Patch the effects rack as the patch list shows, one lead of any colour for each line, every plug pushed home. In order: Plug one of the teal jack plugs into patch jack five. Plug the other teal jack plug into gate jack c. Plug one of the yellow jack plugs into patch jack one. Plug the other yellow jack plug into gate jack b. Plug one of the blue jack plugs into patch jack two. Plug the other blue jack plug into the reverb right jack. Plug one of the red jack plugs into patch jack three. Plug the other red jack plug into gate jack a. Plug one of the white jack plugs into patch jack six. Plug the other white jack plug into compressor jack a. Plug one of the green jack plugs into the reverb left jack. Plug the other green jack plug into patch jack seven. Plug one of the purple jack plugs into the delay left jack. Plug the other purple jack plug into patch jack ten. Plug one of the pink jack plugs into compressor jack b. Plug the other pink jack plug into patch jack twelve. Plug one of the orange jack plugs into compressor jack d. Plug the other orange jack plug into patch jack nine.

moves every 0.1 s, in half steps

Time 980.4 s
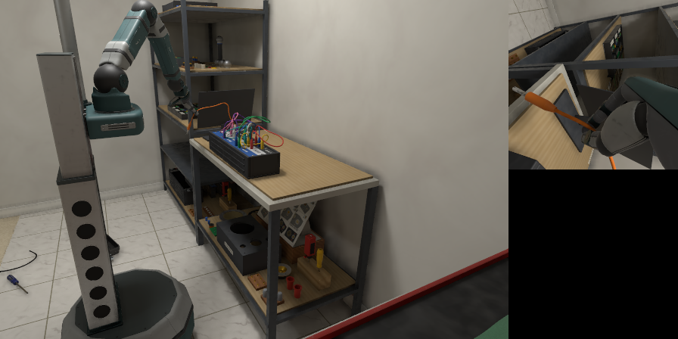C521 R425583697558578523462501592000t512540623i517549624m506545563e394469612

R516406530
R520408531500502500500t504509497i501493497
R524410532t504507498i501494498
R526414530500502500500t504507498
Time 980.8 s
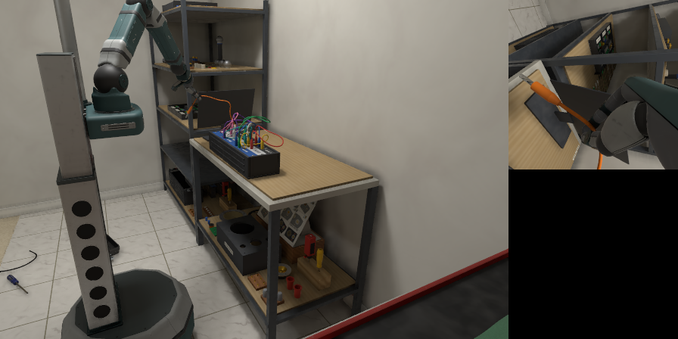C521 R429565704558578522463501593000t512541623i517549624m506545563e392462605

R528418531500504500500
R528422531t504508498
R527428528i501493497
R519454518502502498500
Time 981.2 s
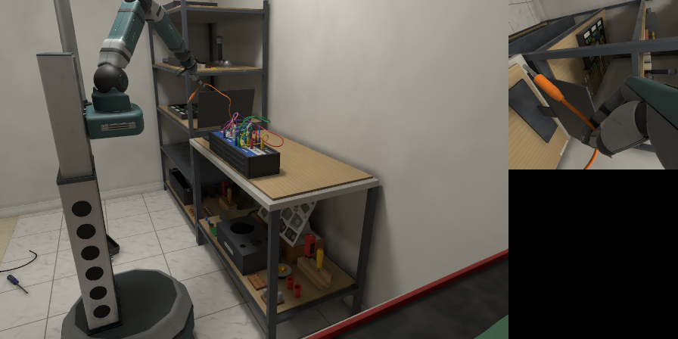C521 R434549710558578521465501594000t512540623i517549624m506545563e392460601

hold
R502500500500500500500t504510497i501492497
Rt504508497i501493497
hold
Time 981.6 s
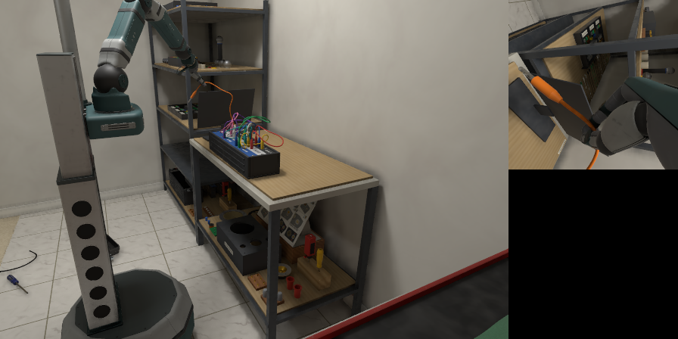C521 R435549710558578522465500594000t512540623i517549624m506545563e392460601

Rt504508497
hold
hold
R498502498
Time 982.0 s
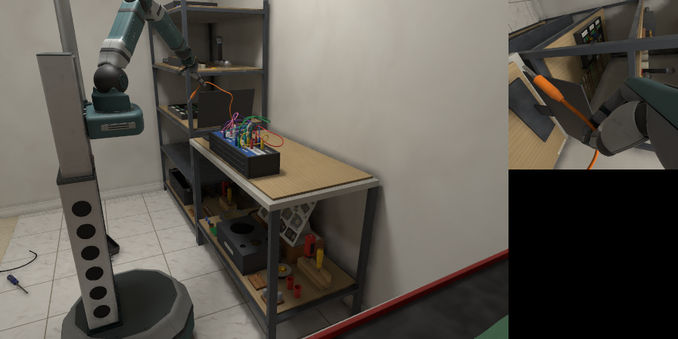C521 R435549710559578522465500594000t512540623i517549624m506545563e392460601

hold
hold
hold
hold
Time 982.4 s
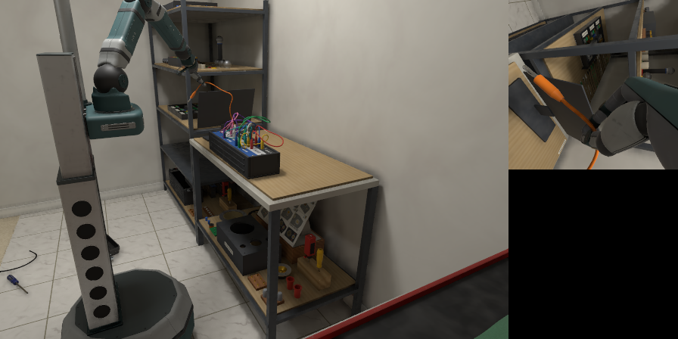C521 R435549710558578522465500594000t512540623i517549624m506545563e392460601

hold
hold
hold
hold
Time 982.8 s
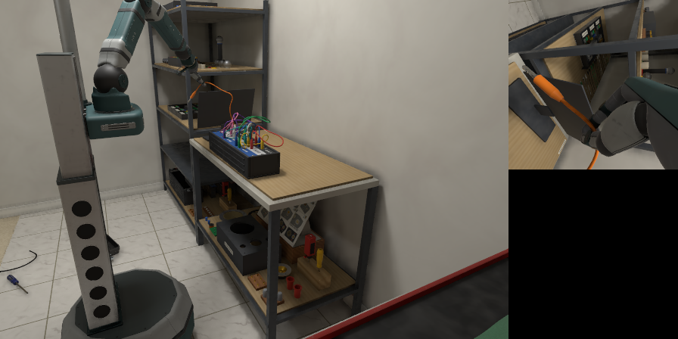C521 R435549710558578522465500594000t512540623i517549624m506545563e392460601

hold
R515496477502506502500
R531492452501512504500
R541490435501516506500
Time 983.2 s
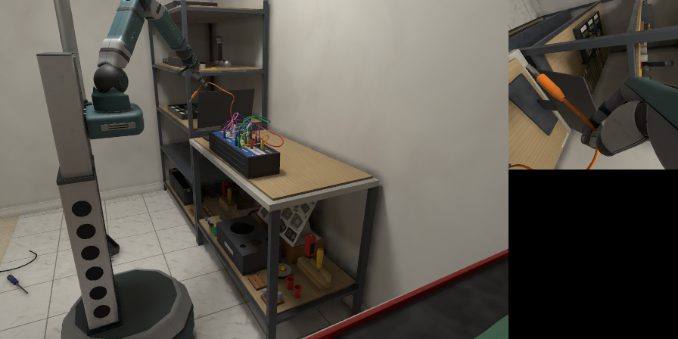C521 R438548704558579519470499595000t512540623i517549624m506545563e393458598

R542492431501516506500
R536502428501516506500
R526514426501516504500
R507534430502510502500
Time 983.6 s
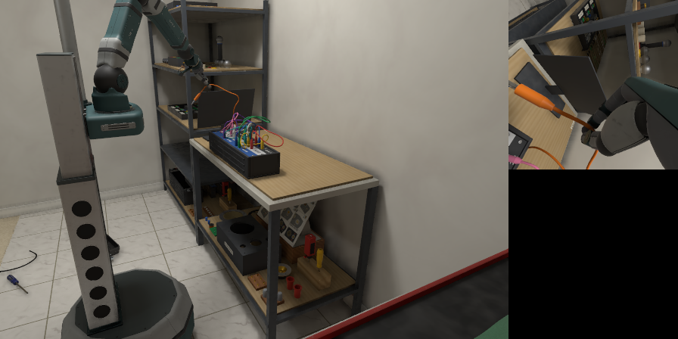C521 R444550689556581514480497598000t512540623i517549624m506545563e393454591

R487552436
R471564445500500500500
R464568451500498500500
R463574455498496500500
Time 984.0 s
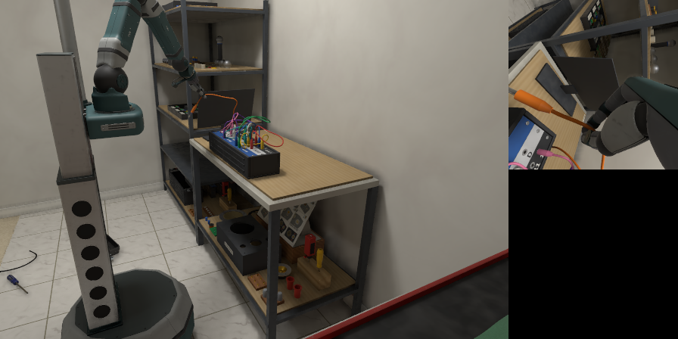C521 R438563678557581514480496598000t512541623i517549624m506545563e393453589

R466576460498496498500t504511497i501491497
R468580466498496498500t504508498i501493498
R473584472500496498500
R480586479t504509497
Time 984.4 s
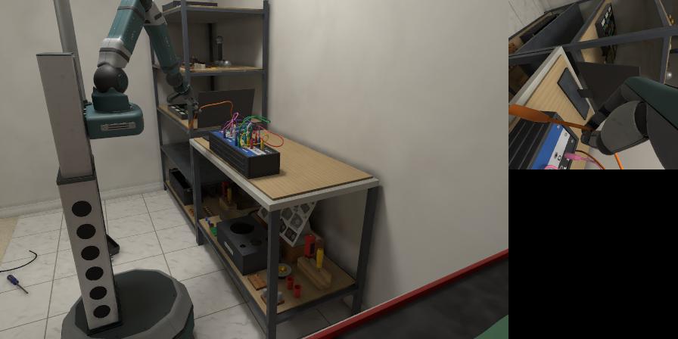C521 R433579671557580516477497597000t512540624i517549625m506545563e395457596

R485588484500498498500
R490588488500498498500i502492497
R493588492500498498500
R497584495500498498500i501492497
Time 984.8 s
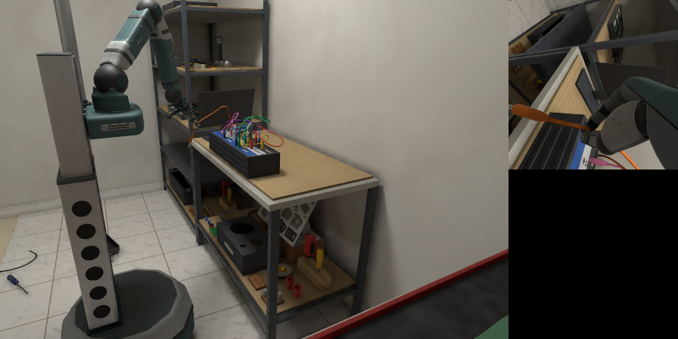C521 R431595669558580517476497597000t513541623i518549625m506545563e400468608

R497582497501498496500
R500580500501498496500
R502578502
R507574506500498498500
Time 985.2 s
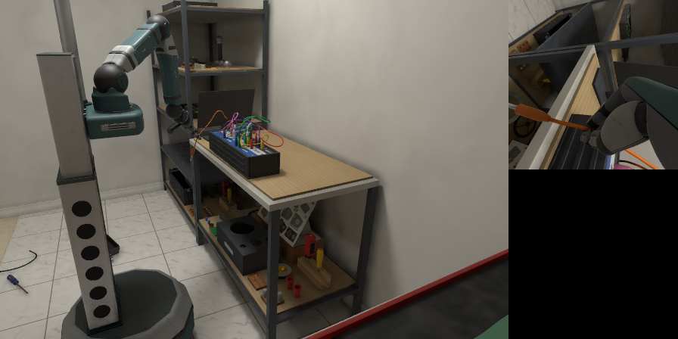C521 R431614670559579518474497597000t513541623i517549625m506545563e404482619

R509572506
R509568506500500498500
R509564506500500498500
R508560508501498496500
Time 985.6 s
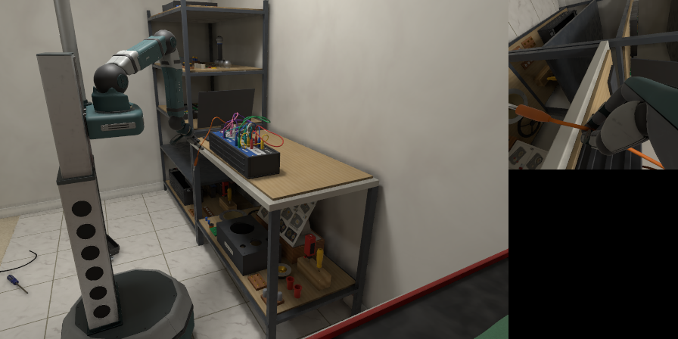C521 R433628671561577518474497597000t513541623i517549625m506545563e408496626

R507556508
R503536505
hold
hold
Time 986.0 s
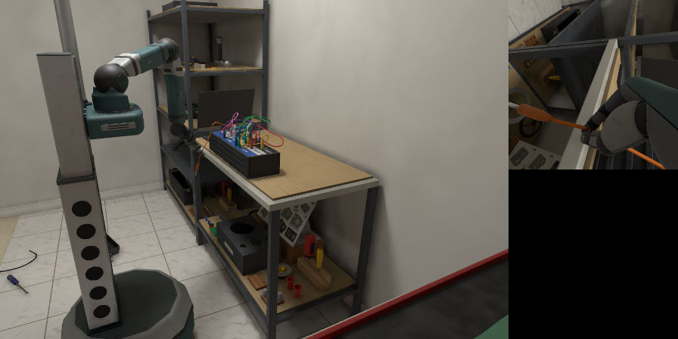C521 R434634672561577519474498596000t513541623i517549625m506545563e409504628

hold
hold
hold
hold
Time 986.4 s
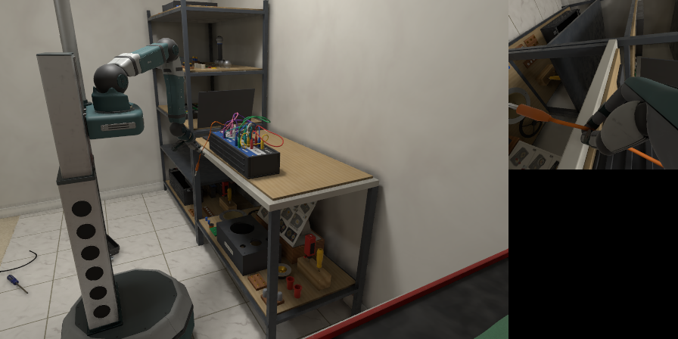C521 R434634672561577519474498596000t513541623i517549625m506545563e409504628

R500498500
hold
hold
hold
